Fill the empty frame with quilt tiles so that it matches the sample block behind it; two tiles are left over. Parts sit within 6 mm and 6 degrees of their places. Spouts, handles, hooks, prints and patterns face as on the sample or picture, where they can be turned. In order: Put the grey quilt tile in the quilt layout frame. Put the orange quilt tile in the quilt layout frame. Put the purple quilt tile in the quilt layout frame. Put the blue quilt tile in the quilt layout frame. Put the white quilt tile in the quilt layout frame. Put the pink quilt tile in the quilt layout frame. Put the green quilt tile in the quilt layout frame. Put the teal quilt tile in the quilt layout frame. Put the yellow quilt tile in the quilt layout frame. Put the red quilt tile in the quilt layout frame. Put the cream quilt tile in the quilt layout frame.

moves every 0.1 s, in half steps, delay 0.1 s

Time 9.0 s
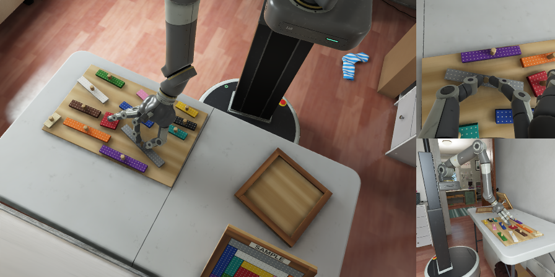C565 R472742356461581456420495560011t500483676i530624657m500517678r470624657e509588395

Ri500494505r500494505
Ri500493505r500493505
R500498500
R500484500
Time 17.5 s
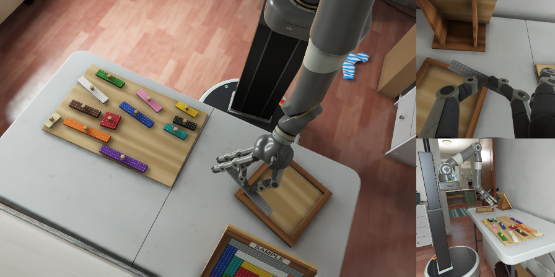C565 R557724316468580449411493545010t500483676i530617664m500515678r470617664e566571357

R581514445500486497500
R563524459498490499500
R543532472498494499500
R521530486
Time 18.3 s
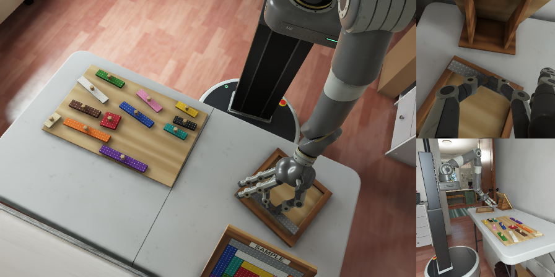C565 R577733302475580446407494535010t500483676i530617664m500515678r470617664e576580349

hold
hold
R499508502503498502500
R500518503505498504500
R502522501502500504500
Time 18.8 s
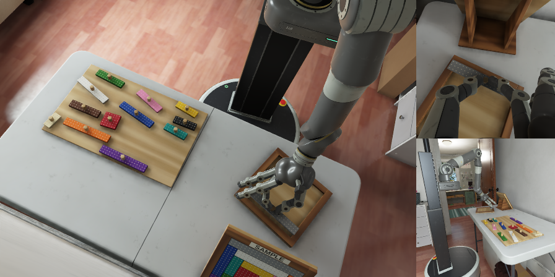C565 R577734302475580446406494535010t500483676i530617664m500515678r470617664e576581348

R500522500
R500518500
R500516500
R501508496
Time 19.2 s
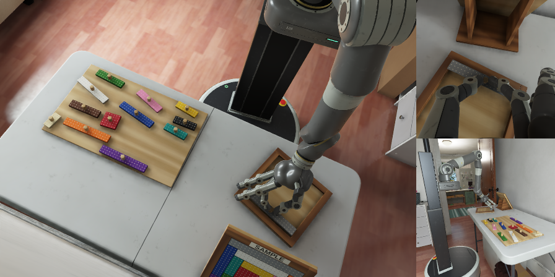C565 R577738302473580447407492534010t500483676i530617664m500515678r470617664e578586346

R500502493
R498504496500500497500
R497508500496500495500
R499508502
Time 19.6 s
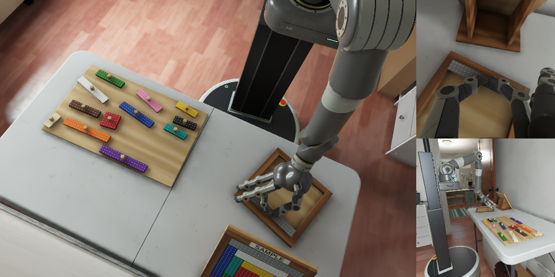C565 R577740301474580447406492535010t500483676i530617664m500515678r470617664e577587345

hold
hold
hold
hold
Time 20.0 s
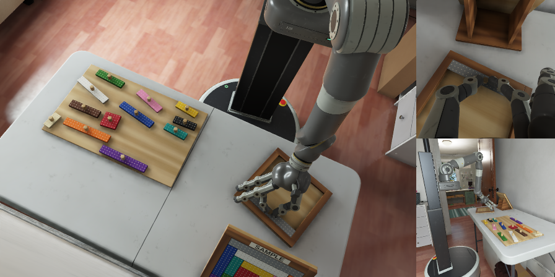C565 R577741302475580446406494535010t500483676i530617664m500515678r470617664e575589345

R500502500t500502499m500497499
Rt500501500m500499500
Rt500498500m500502500
Rt500497500m500503500
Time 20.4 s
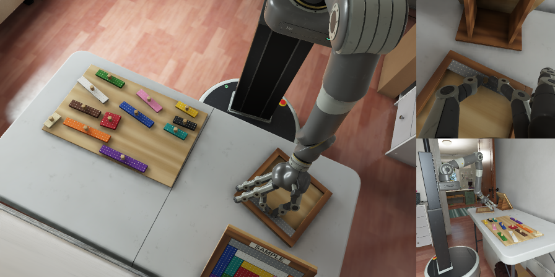C565 R577741302475580446406494535010t500482676i530617664m500516679r470617664e575589345

R500496500t500496500m500504500
R499492502t500493500i500502498m500506500r500502498
R496472502i500505496r500505496
R490450503t500496500i500506494r500506495
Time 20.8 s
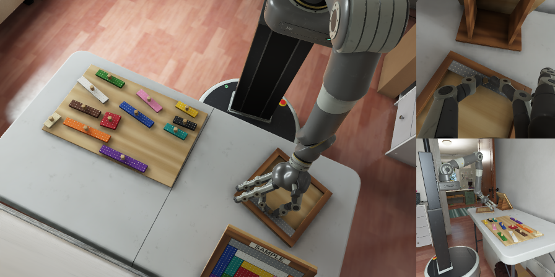C565 R577741302475580445406494535018t500478676i530617664m500520679r470617664e575588345

R466440515500502500500i500506495r500506495
R440442527
R418456536500504500500i500503498r500502498
R407476541500506500500
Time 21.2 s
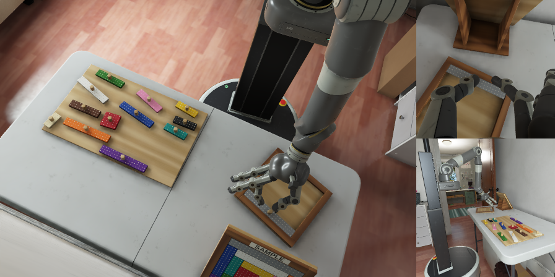C565 R570728305474580446407494535025t500475676i530624658m500523679r470623658e571576352

R406490542501506498500r500501499
R405498541500504500500r500503497
R402500541500504500500i500502498
R405500544500506500500
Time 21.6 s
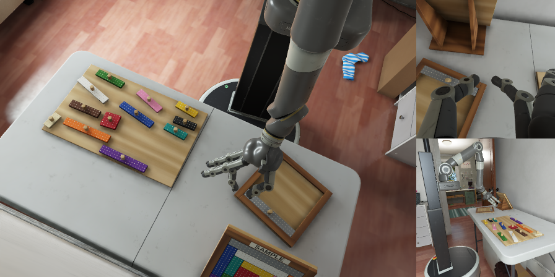C565 R551725313473580447408494539025t500475676i530623659m500523679r470622659e556572360

R405500544500506500500
R403500543500506500500
R402500541500506500500i500503497
R403500543502506501500e451498543
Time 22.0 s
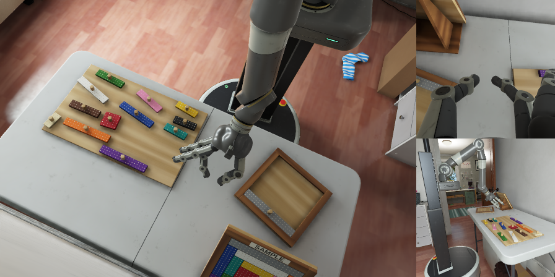C565 R527725324470580448410494543025t500475676i530623659m500523679r470622659e541571369

R406500542502506501500e455500544
R406500542500506500500e453500547
R405500544500506500500
R403500543500506500500
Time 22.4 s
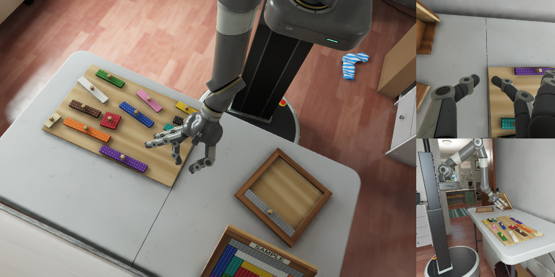C565 R505725333468580450412494547025t500475676i530622659m500523679r470622659e530571379

R405500541500506500500
R405498541500506500500
R403498543500506500500
R403498543500506500500
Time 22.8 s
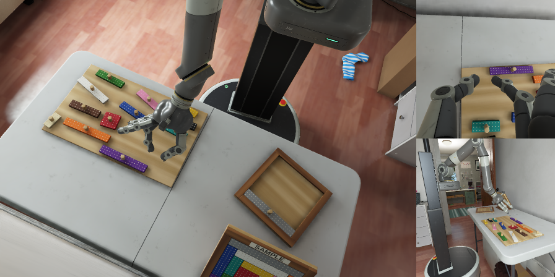C565 R486725341466580451414494550025t500475676i530622659m500523679r470622659e519573392

R405500544502506501500e469512549
R406500542502506501500e470516547
R406500542500506500500e467518558
R403498543500506500500e467522565
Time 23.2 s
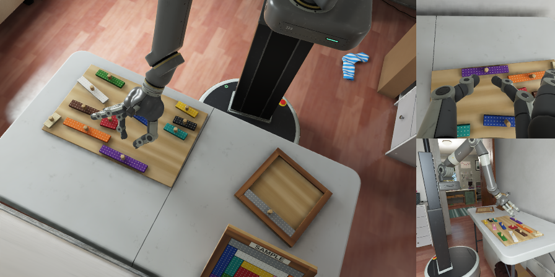C565 R465725351464581454416493554025t500475676i530622659m500523679r470622659e511576404

R405500544500506500500
R406502542499506502500
R407512541499504502500
R411520539500504500500
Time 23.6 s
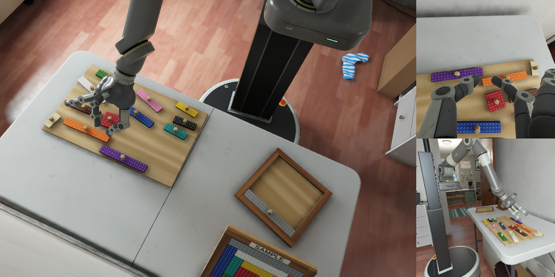C565 R443725360462581455419494558025t500475676i530622659m500523679r470622659e504582420

R430530533500504500500
R454536521
R480532507
R494524501
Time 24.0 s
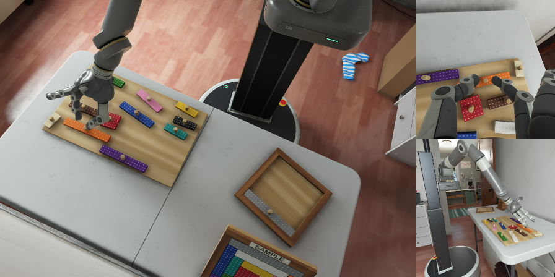C565 R426731368461581456420494560025t500475676i530622659m500523679r470622659e497596436

R501514498
R503506500
hold
hold
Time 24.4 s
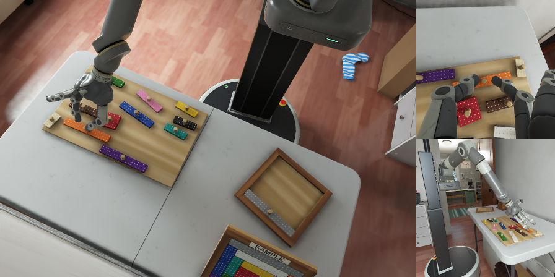C565 R424736369460581456420494560025t500475676i530622659m500523679r470622659e496599436

R501500498
hold
R500502500
R501510498
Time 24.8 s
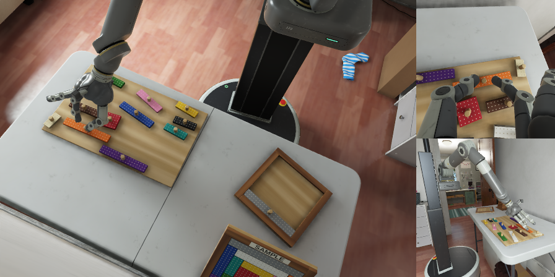C565 R424736369460581456420493560025t500475676i530622659m500523679r470622659e496599435

R502518497
R501520498
R500518500
R500516500
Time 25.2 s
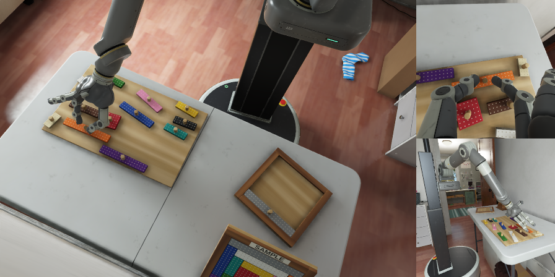C565 R424739368460581456420493560025t500475676i530622659m500523679r470622659e495602434

R500512500t500505500i500502498m500495500r500503498
R500508500t500506500m500494500
R500506500t500506500m500494500
Rt500506499i500503497m500494499
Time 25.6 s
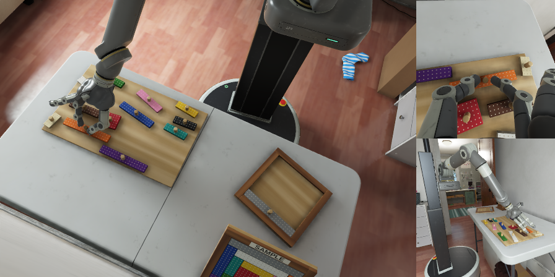C565 R424742368460581456420493560019t500478676i530622660m500520679r470623658e495604433

Rt500506500m500494500
Rt500506500m500499500
Rt500501500m500498499
R500504500t500502498i500503497m500493497r500499501
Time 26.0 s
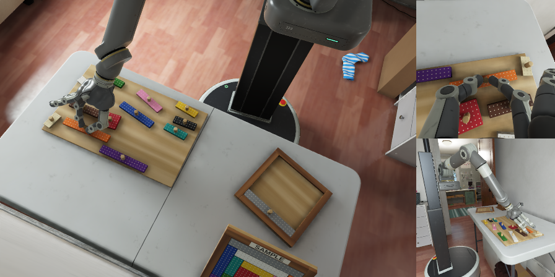C565 R424742368460581456420494560010t500483677i530621660m500517679r470625657e495604433

R500504500t500505497i500499500m500488495r500494505
Rt500507497i500495504m500486494r500493506
Ri500493505m500487495r500492506
Ri500495504r500492506
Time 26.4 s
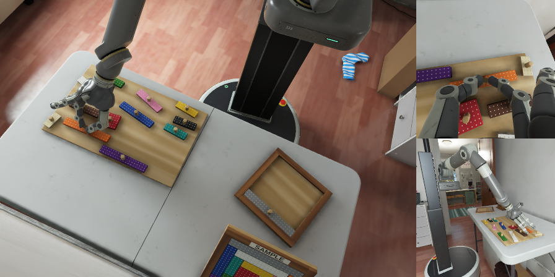C565 R424742368460581456420494560009t500483675i530615666m500515678r470619661e495605433

Ri500497502r500492506
R500500500i500499500r500492505
R500486500i500499501r500492505
R504466498t500505498i500496502m500490496r500492505
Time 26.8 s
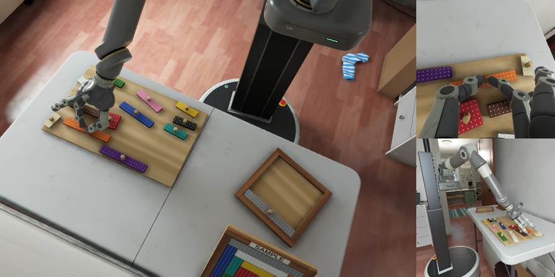C565 R424742368461581456420494560008t500483675i530608670m500515678r470609668e495605434

R518442496502498501500t500503499i500495503m500494498r500492505
R536428492502494501500i500499500m500495498e521426498
R561438485500486500500i500500499m500494498r500499500e524430501
R580456483498482499500t500504499i500500499m500493498e525438496
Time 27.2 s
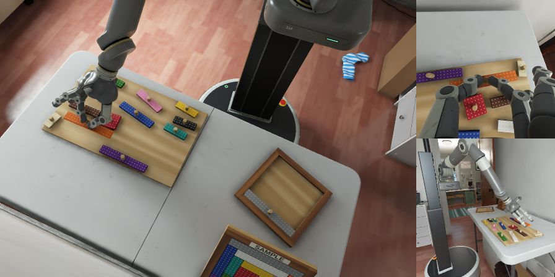C565 R430729367461581455419493558009t500483676i530605671m500515678r470601673e498593433

R594474478500480500500t500505498i500496502m500491497r500499500e521450488
R599488474500478500500t500506498i500494503m500490497r500497502e518462483
R601498478501478498500t500507497i500493504m500489496r500495503e514472481
R600500477500476497500t500508497i500494503m500488495r500495503e513478482
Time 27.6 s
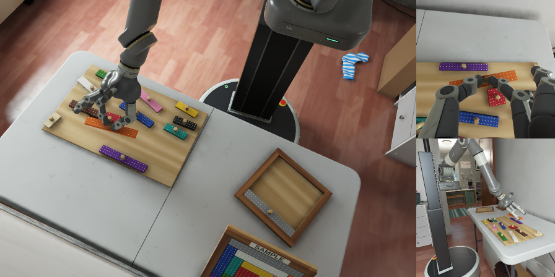C565 R451724362468581450411492544009t500483676i530601673m500515678r470600674e503581429

R598500479498476499500i500495502e512482481
R600502477500476500500r500497501
R598500476501474498500i500498501
R600500477501474498500t500506498m500491497
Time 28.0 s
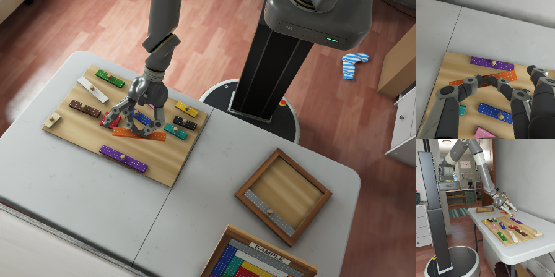C565 R474724357478581445404492527008t500483676i530595676m500514678r470595676e507575423

R598500479498476499500t500507497m500490496
R598502479498476499500t500506498
R600500477501474498500m500492497e513492470
R598500476501474498500t500505498m500493497e515492464
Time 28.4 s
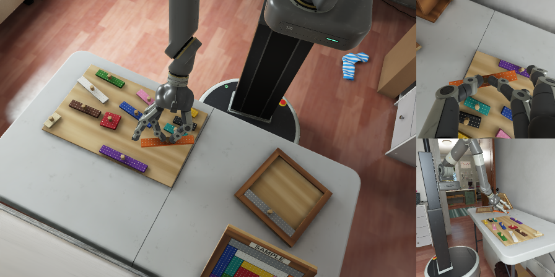C565 R496724353489581442401493508008t500483676i530595676m500515678r470595676e509573418

R598500476500474500500t500504499i500502499m500494498r500502499e513496462
R597500477498474499500t500503499i500506497m500495498r500506497e513498462
R598500479500474497500i500508496r500509496e513498462
R600500477501476498500i500508496r500508496
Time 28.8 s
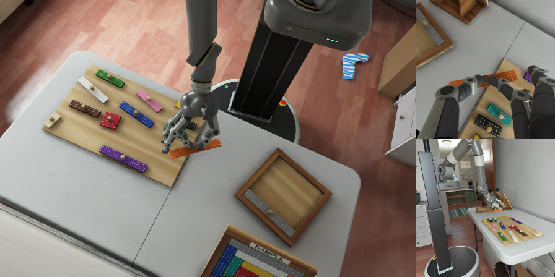C565 R518724347501581441401493488009t500483676i530598675m500515678r470598674e512572409

R598500476500476500500i500506497r500506497
R600500477498476499500i500504498r500504498
R598500479500476497500i500503498
R597500477500476500500
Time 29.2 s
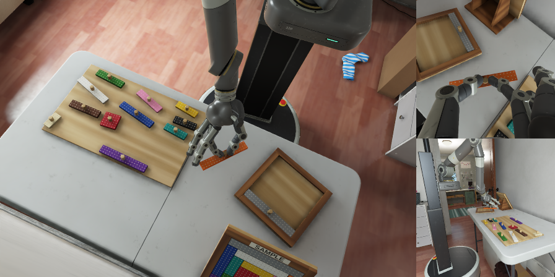C565 R540724342512581442405493471009t500483676i530605671m500515678r470606671e516572399

R598502476500478500500e536504435
R598504476500480500500
R597508477500480500500
R593514479500482500500
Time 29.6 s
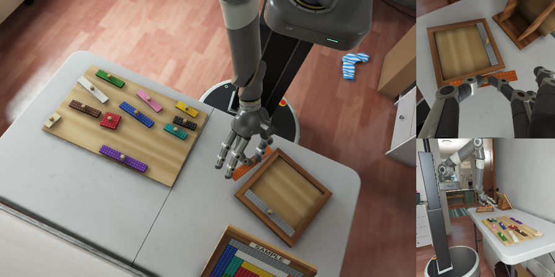C565 R563725337521581445411493455009t500483676i530607670m500515678r470607670e524573385

R573526482501486498500
R548532489500490500500
R524530495t500504498i500500501m500494498
R506522499i500498501m500495498r500499501
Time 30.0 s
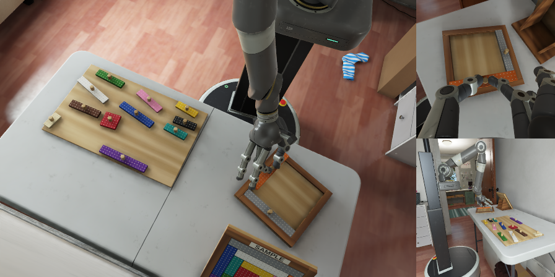C565 R577731334527581447416493446009t500483676i530607670m500515678r470607670e530579373

R500512500i500499501r500499500
R499506502t500503499r500500499
Ri500501499r500501499
R498500499
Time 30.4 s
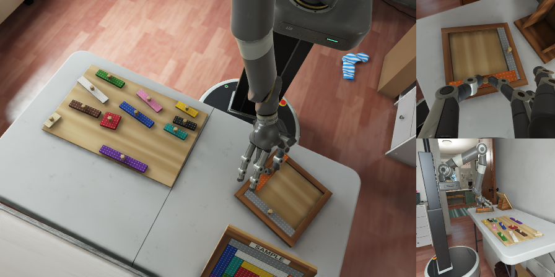C565 R577733334527581447416493446009t500483675i530606671m500515678r470605671e529583371

hold
R500500500
hold
R500508500499498502500
R498514499495498504500
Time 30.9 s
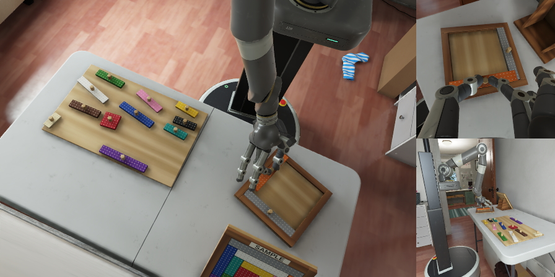C565 R577733334527581447416493446009t500483676i530606670m500515678r470607670e529583371

R498520499
R500522500
R500518500
R499516502
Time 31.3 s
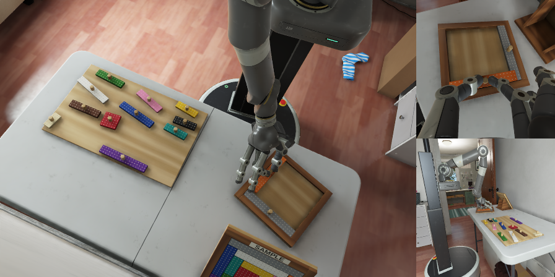C565 R577737333526580446416490446009t500483676i530606670m500515678r470607670e528588369

R499510504
R500504507
R499504504504500498500e500498500
R499506502505500496500e500498500
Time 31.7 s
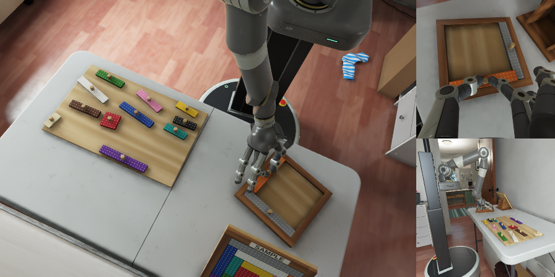C565 R577740334526580446416490446010t500483676i530606670m500515678r470607670e527591368

R498506499
R498502499501500498500
R500500500
hold
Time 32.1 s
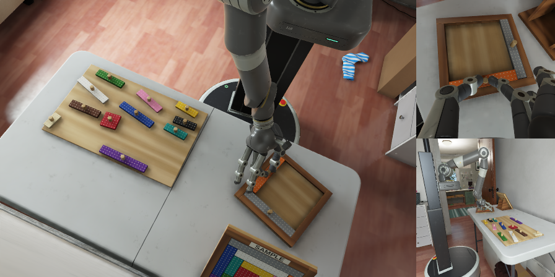C565 R577741334528581448416493446010t500483676i530606670m500515678r470607670e527591368

hold
hold
R500502500t500502499m500497499
Rt500501500m500499500
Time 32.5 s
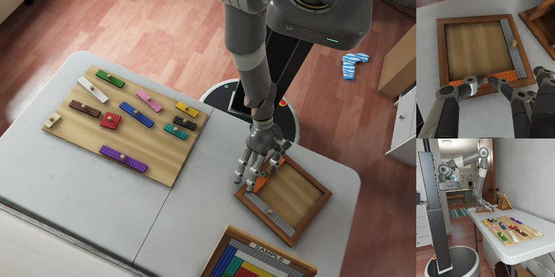C565 R577741334528581448416493446010t500483676i530606670m500515678r470607670e527591368

Rt500498500m500502500
Rt500497500m500503500
R500496500t500496500m500504500
R499490502t500494500i500505497m500506500r500505497
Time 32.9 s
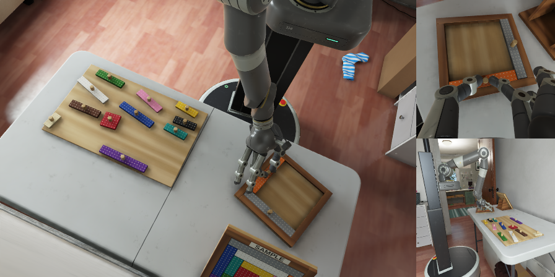C565 R577741334528581448416493446013t500481676i530606670m500517678r470607670e527592368

R497472500i500511493r500511493
R490450500i500512492r500513491
R465440504500506500500i500511492r500511491
R434440508500514500500i500508493r500507494
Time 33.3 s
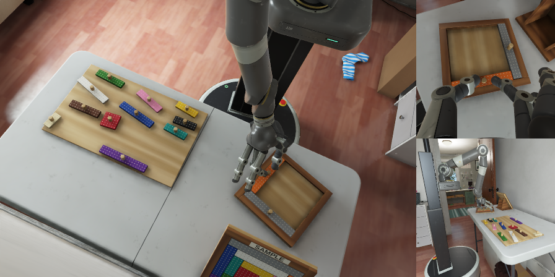C565 R576735334528581448416493446024t500476676i530615664m500523678r470617664e527585371

R411456509501520498500i500506495r500505496e479450569
R401476509501522498500e472472564
R397492508500524500500r500501499e465490561
R397498508498524499500e467498555
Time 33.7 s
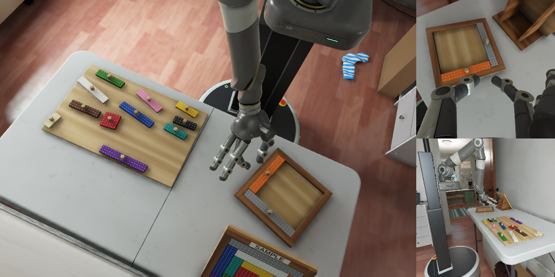C565 R560726336521581445410494456025t500475676i530623658m500523678r470624658e523573386

R396500509498526499500e470500550
R396500509500526500500
R397500508500528500500
R397500508500528500500
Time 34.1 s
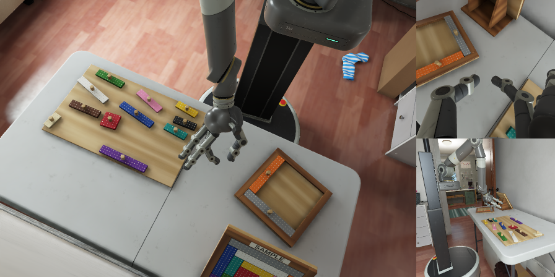C565 R534725338510581442403494476025t500475676i530624657m500523678r470624657e516573398

R397500508500528500500
R397500508502528501500
R396500509502528501500e490504520
R397500508499528502500e491506516
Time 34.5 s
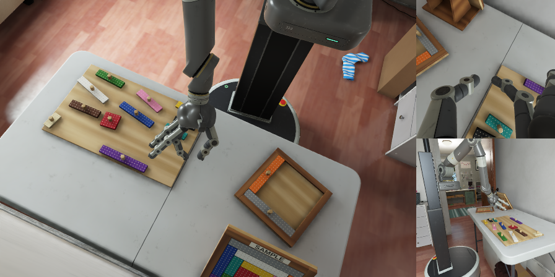C565 R513725339499581441400495495025t500475676i530624657m500523678r470624657e511574407

R397500508499528502500
R394498508500528500500
R397500508500526500500
R398504509500524500500
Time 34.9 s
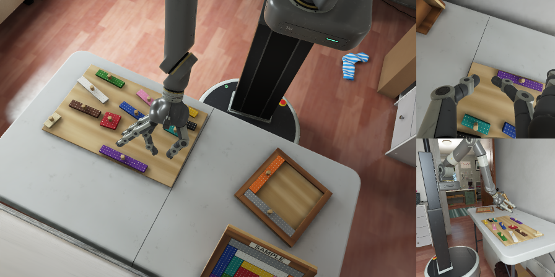C565 R486725341485581443402495519025t500475676i530624657m500523678r470624657e508576412

R398510506500524503500
R402518507500522503500
R426530505500516500500
R452540504500510500500
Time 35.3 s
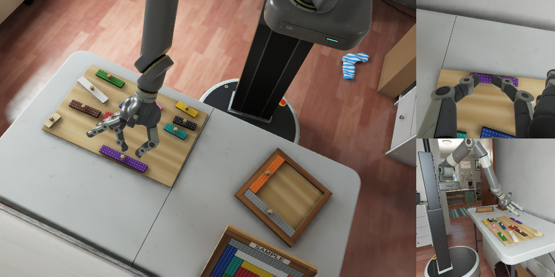C565 R464728343475581447407495536025t500475676i530624657m500523678r470624657e504583416

R478534503500506503500
R494524501
R501512498
R502508501e501504488
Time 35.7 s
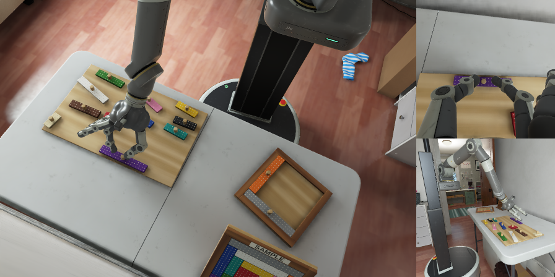C565 R457734344472581448409495541025t500475676i530624657m500523678r470624657e501590415

R500502500500500500500e502500491
R501500498
hold
hold
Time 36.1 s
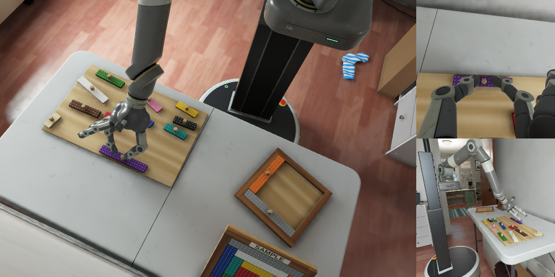C565 R457736344472581448409495541025t500475676i530624657m500523678r470624657e501591414

R501508498
R503516500
R503520500
R500520500
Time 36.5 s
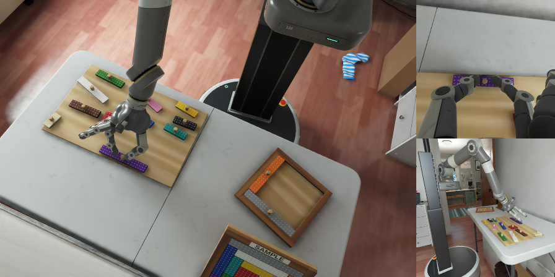C565 R457738344472581448409495541025t500475676i530624657m500523678r470624657e501592413

R502518501
R502512501t500504500m500495500
R500508500t500505500m500494500
R500506500m500494500
